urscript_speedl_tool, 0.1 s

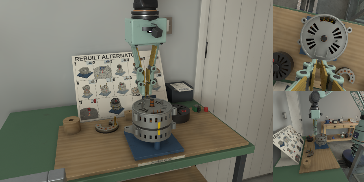R 27 276 746, 0 100 0, -94 0 -33, 10. Camera 470, -1 36 93, 100 2 0

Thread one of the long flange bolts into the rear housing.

speedl(in_tool([0.002, -0.001, 0.038, 0.00, 0.00, 0.00]), a=5)
rq_move(254)
